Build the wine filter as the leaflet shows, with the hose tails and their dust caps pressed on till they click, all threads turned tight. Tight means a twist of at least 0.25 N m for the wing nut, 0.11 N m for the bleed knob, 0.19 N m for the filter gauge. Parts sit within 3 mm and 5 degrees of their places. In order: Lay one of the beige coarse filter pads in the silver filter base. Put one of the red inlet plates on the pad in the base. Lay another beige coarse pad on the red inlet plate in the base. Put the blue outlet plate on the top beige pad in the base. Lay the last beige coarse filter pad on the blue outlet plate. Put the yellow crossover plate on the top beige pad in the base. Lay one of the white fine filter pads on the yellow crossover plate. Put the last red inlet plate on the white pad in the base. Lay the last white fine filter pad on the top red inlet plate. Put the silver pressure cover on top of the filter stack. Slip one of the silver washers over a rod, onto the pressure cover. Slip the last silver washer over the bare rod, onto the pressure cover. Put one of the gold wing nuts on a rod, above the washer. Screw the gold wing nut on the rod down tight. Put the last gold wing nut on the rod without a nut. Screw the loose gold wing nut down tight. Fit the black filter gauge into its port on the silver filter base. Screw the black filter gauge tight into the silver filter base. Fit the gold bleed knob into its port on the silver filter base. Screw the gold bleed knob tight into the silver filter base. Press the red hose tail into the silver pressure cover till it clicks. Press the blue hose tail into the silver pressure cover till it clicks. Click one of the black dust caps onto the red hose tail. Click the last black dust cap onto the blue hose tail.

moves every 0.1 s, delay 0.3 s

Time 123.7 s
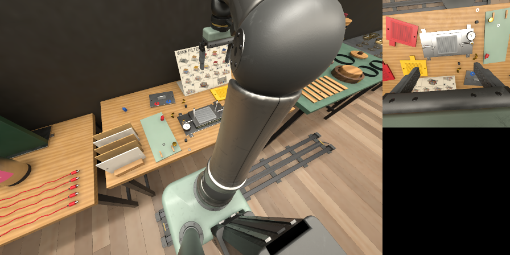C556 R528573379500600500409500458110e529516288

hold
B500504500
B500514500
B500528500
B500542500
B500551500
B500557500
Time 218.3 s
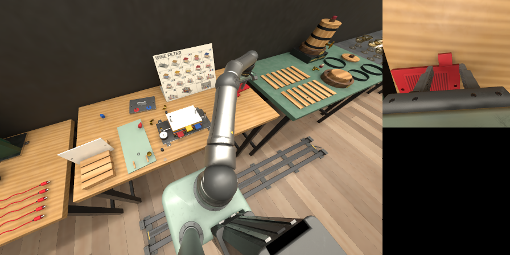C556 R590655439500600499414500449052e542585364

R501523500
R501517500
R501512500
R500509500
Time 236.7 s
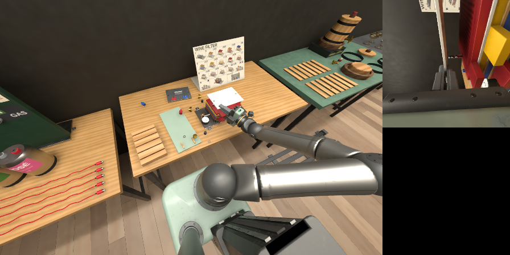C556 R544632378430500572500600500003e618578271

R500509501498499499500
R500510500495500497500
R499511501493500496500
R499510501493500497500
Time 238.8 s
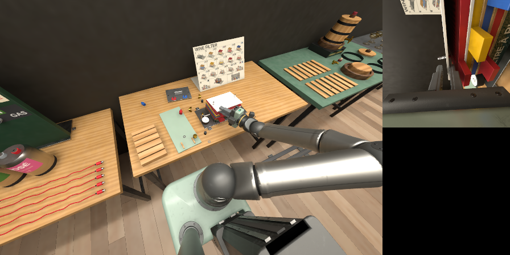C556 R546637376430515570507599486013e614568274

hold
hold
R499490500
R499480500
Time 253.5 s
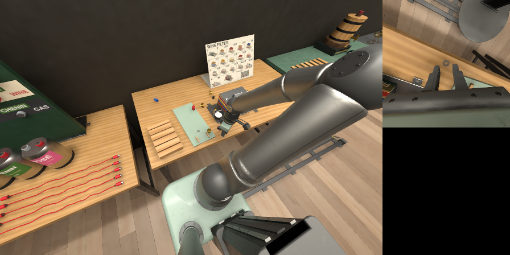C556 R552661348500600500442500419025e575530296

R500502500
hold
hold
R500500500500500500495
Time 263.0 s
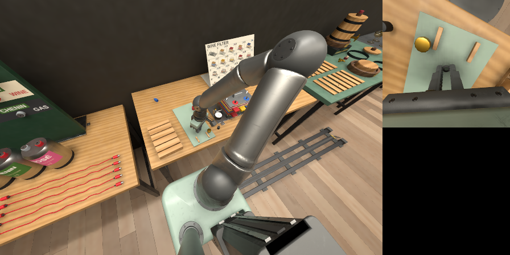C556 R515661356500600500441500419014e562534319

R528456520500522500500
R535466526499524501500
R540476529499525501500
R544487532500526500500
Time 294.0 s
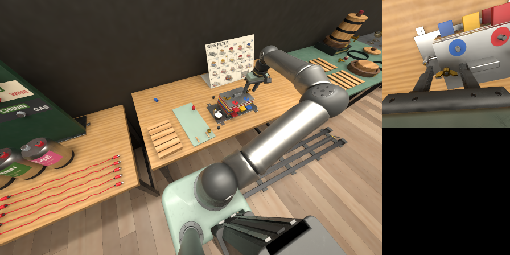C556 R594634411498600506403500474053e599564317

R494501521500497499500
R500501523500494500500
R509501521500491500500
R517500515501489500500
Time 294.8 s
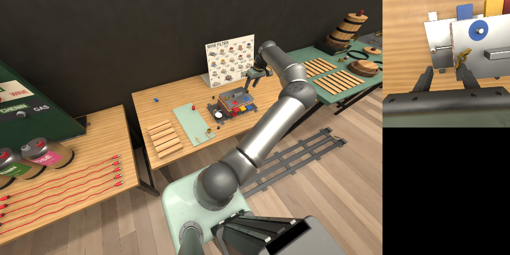C556 R600635422500600500408500460054e593573332

R499500481500489500500
R488500484500488500500
R480500490500488500500
R477500497500489500500
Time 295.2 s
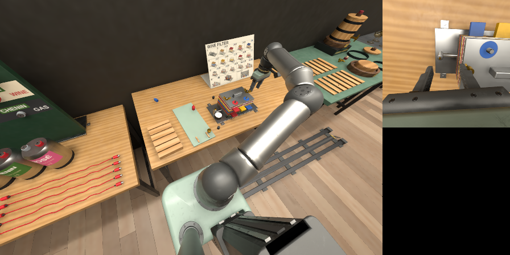C556 R605635417500600500416500445053e596573328

R476499508500489500500
R480500517499489500500
R488500522499488501500
R498500524500489501500
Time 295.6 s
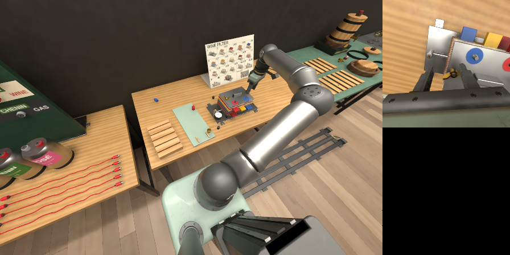C556 R597635414501600500427501431053e598570324

R508501520501489500500
R515501515501489500500
R519500506500489500500
R519500496500489499500
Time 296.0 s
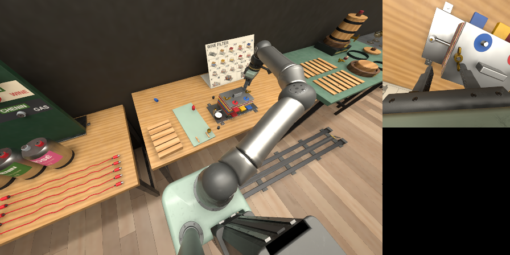C556 R593635422500600499439500421054e593574332

R513500487500489499500
R507500481500489500500
R497500480500489500500
R487500482500489500500
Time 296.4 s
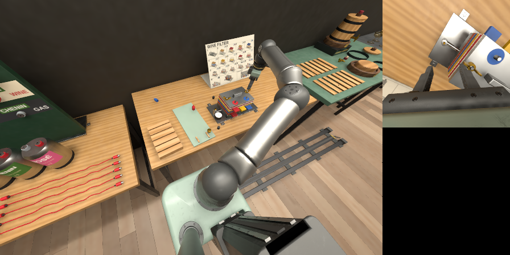C556 R601635424500600500456500410053e593578335

R480500487500488500500
R475500496500488500500
R475500507499489500500
R479500515499489500500
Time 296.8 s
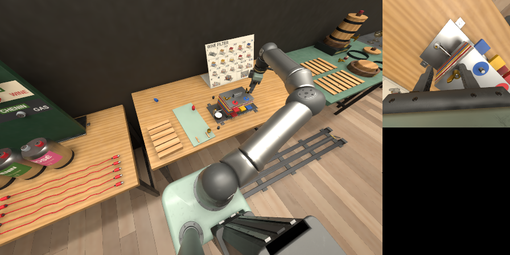C556 R598636417501600500471500404053e598574327

R488500520500489501500
R497500522500489501500
R507500519500489500500
R514500514501489500500
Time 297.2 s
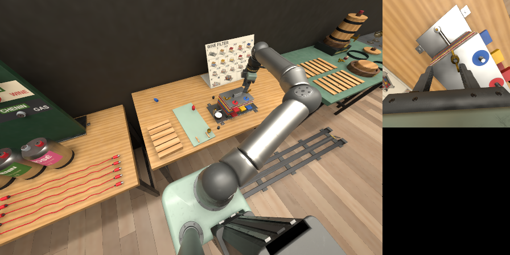C556 R589635420501600500489500401053e596574329

R519500503501489500500
R518500495500489500500
R514500486500489499500
R506500480500489499500
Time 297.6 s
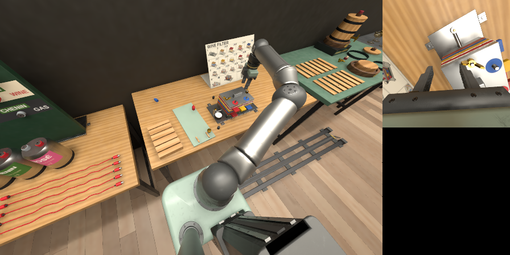C556 R591635427500600500504500400053e592579337

R497500478500489500500
R489500478500488500500
R479500485499488500500
R475499494499489500500
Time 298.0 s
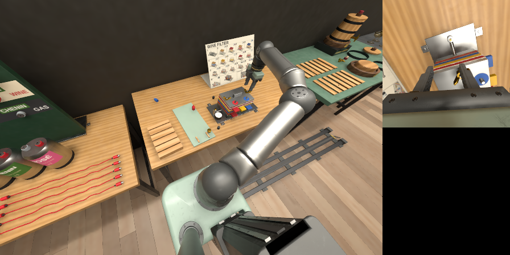C556 R596635421501600500523500403053e596578331

R476499505500489500500
R481500512500489500500
R488501518499489501500
R496500521500489501500
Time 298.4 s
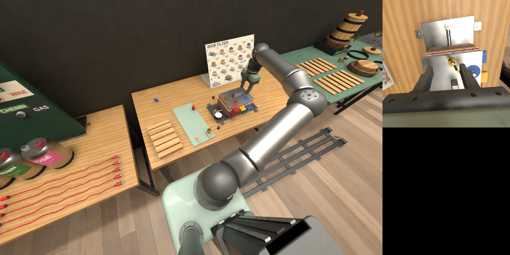C556 R588635416501600500540500408053e599575326

R506500518500489500500
R515501512500489500500
R520500503501492500500
R521500494501496500500
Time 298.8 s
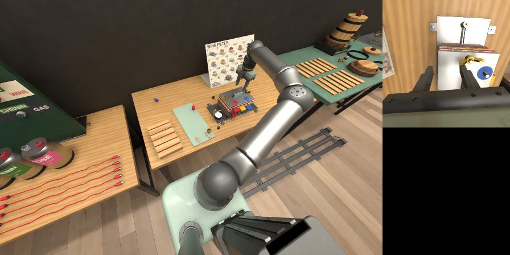C556 R584635423500600500554500416053e594577333

R516500486
R510500481
R503500478
R494500479499498499500
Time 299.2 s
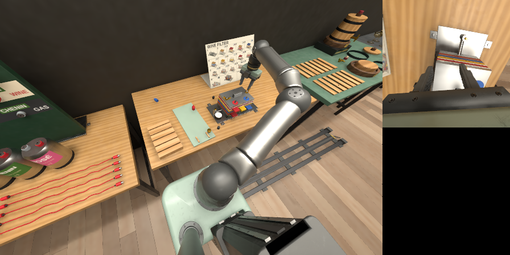C556 R592635424500600500564500423052e595580334

R496502486499492500500
R503503492500487500500
R505503496500490500500
R501501499
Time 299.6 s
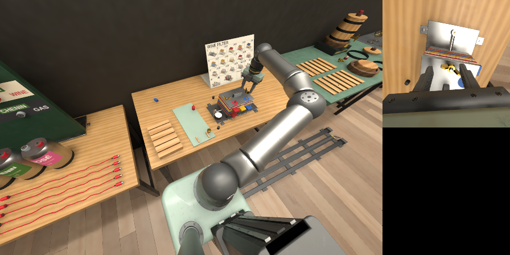C556 R592635415501600500566499425053e600577326

hold
hold
R500500500500500500479
hold
hold
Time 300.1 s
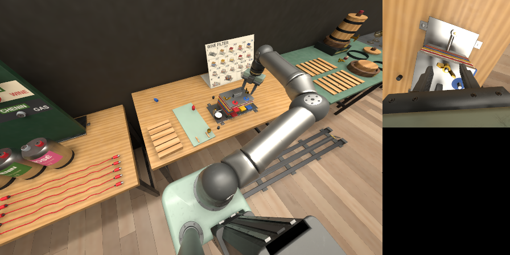C556 R593636414501600500574500433053e602577324

hold
R500500500500504500500
R500500500500522500500
R501500500500541500500
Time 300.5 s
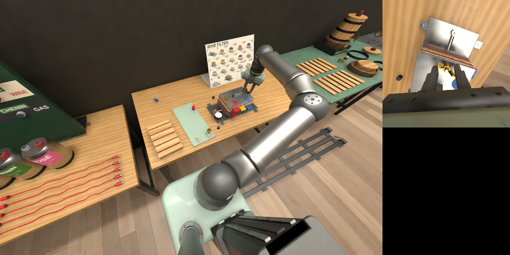C556 R593636414501600500574500433032e602577324

R500500500500549500500
R500500500500550500500
R500499500500551500500
R500499500500551500500
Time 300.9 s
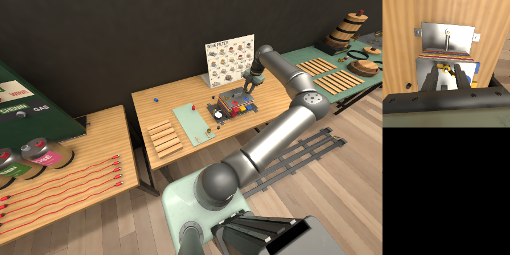C556 R593636414501600500548500412032e601576324

R500499500499551500500
R500499500500551500500
R500499500500551499500
R500500500500548500500
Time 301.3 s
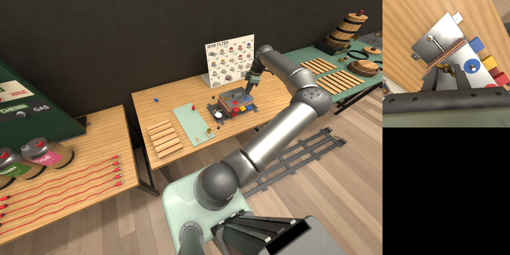C556 R593636414500600500473500404032e599571324

R500499500500530500500
hold
hold
hold
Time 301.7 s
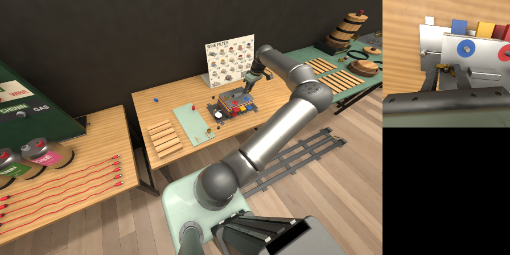C556 R593637414500600499414500449033e596567324

R500499500500501500511
hold
R500500500
hold
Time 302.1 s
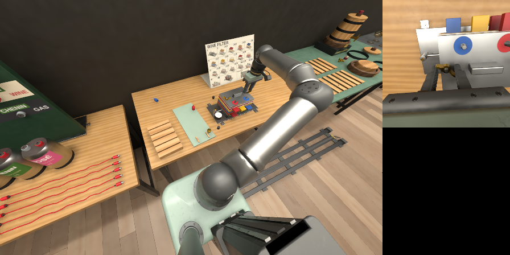C556 R593636414500600499410500455033e596567324

R498490499500498500500
R494470496500494500500
R486464490500486500500
R475476483500476500500
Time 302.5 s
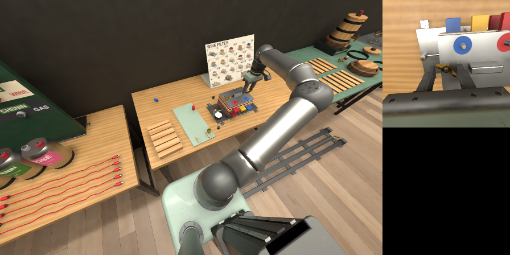C556 R593636414500600499410500456044e596567324

R469489478500471500519
R468495478500469500500e506494483
R470498479499469501500
R472500481499469501500
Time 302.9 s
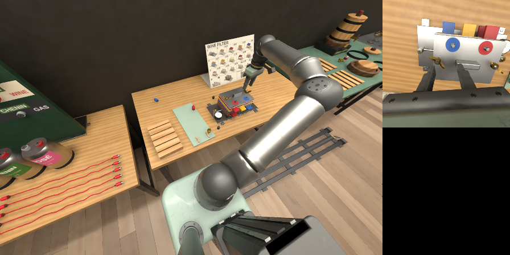C556 R589625411500600500418500442044e595560320

R473500481500469500500
R473501481500469500500
R474503482500469501500
R474506483500469501500
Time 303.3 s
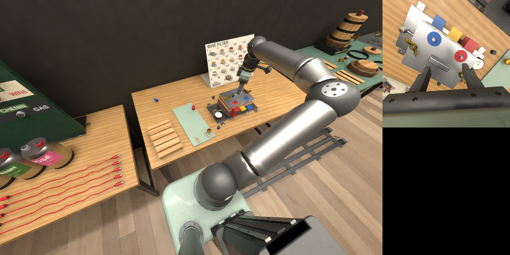C556 R574623400500600499460499408063e597558313

R475509483499469500500
R475513483499469500500
R478519485500469501500
R481525486500469501500e511520504
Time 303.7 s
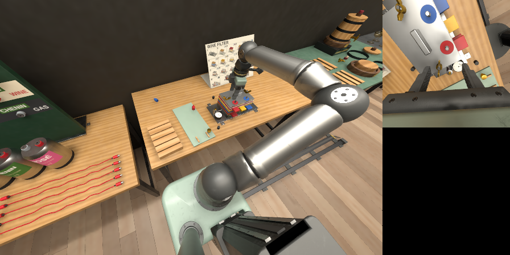C556 R562624392500600500507500400063e599558310

R483531488500470500500e511523507
R484536490500471500500
R488536492500476500500
R493530495500484501500
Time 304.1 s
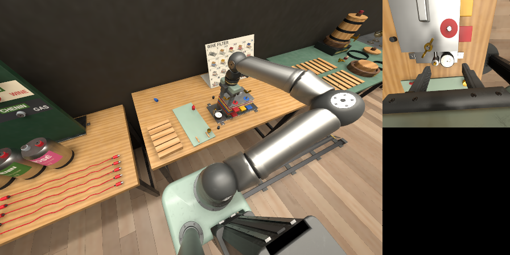C556 R553631385500600500548500412063e603564311

R497520497500492501500
R498509499
hold
hold
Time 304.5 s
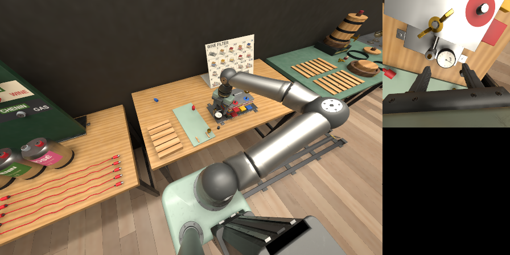C556 R547648381500600500580500440063e606573314

hold
R502513500500500499500
R502525499e496497504
R501525499e496496504
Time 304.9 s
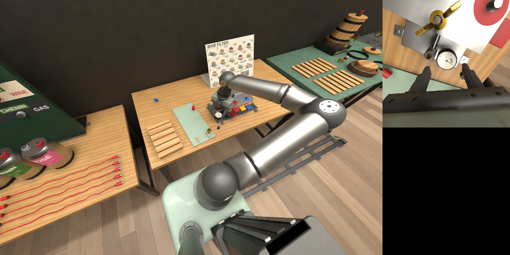C556 R546650381500600500581500442063e606575315

R501519499
R501514500
R500509500
R500504500
